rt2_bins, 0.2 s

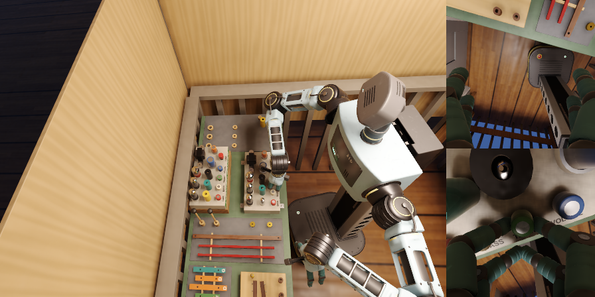R 323 -96 888, 1 -1 -100, -60 -80 0, 16, tips 19 -14 129, 19 18 130, -19 6 126, -19 -4 126. L 339 301 1119, 0 0 -100, 0 -100 0, 112, tips 19 66 131, 19 -66 131, -19 -66 131, -19 66 131. Base. Camera 534 432 2176, 0 -53 -85, -97 19 -12

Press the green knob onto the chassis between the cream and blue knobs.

0 128 128 126 128 128 128 253 128 128 128 128 128 129 128 128 128 128 128 128 128 128 128 128 128 128 0 128 128 128 128 128 128 128 128 128 128 128 128 128 128 128
